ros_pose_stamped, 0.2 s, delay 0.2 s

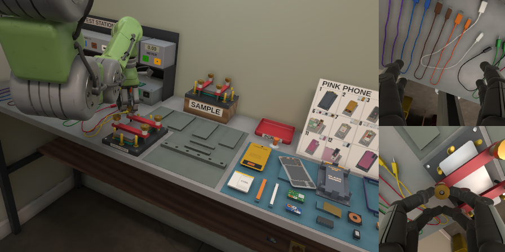R 525 74 82, 0 0 -100, -46 -89 0, 20, tips 18 -17 146, 18 18 146, -18 6 142, -18 -6 142. L 496 480 146, 0 0 -100, 50 -87 0, 126, tips 18 74 147, 18 -74 147, -18 -74 147, -18 74 147. Base. Camera -122 -545 498, 77 43 -46, 54 -84 11
right_pose: {position: {x: 0.5245, y: 0.0738, z: 0.0816}, orientation: {x: 0.972, y: -0.236, z: 0.000, w: 0.000}}
right_gripper: {position: 0.0197}
right_thumb: {thumb_x: 0.0182, thumb_y: -0.0173, thumb_z: 0.1459}
right_index: {index_x: 0.0184, index_y: 0.0184, index_z: 0.1459}
right_middle: {middle_x: -0.0184, middle_y: 0.0058, middle_z: 0.1418}
right_ring: {ring_x: -0.0184, ring_y: -0.0055, ring_z: 0.1419}
left_pose: {position: {x: 0.4964, y: 0.4797, z: 0.1456}, orientation: {x: -0.966, y: -0.257, z: 0.001, w: 0.000}}
left_gripper: {position: 0.1261}
left_thumb: {thumb_x: 0.0184, thumb_y: 0.0740, thumb_z: 0.1466}
left_index: {index_x: 0.0184, index_y: -0.0741, index_z: 0.1465}
left_middle: {middle_x: -0.0184, middle_y: -0.0741, middle_z: 0.1465}
left_ring: {ring_x: -0.0184, ring_y: 0.0741, ring_z: 0.1465}
base: {forward: 0.0000, left: 0.0000, turn_left: 0.000}

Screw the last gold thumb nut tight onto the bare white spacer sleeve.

right_pose: {position: {x: 0.5385, y: 0.0833, z: 0.0815}, orientation: {x: 0.746, y: -0.666, z: 0.000, w: -0.001}}
right_gripper: {position: 0.0051}
right_thumb: {thumb_x: 0.0184, thumb_y: -0.0013, thumb_z: 0.1392}
right_index: {index_x: 0.0184, index_y: -0.0058, index_z: 0.1359}
right_middle: {middle_x: -0.0184, middle_y: -0.0039, middle_z: 0.1371}
right_ring: {ring_x: -0.0184, ring_y: 0.0052, ring_z: 0.1370}
left_pose: {position: {x: 0.4962, y: 0.4798, z: 0.1455}, orientation: {x: -0.966, y: -0.257, z: 0.000, w: 0.000}}
base: {forward: 0.0001, left: 0.0001, turn_left: 0.000}
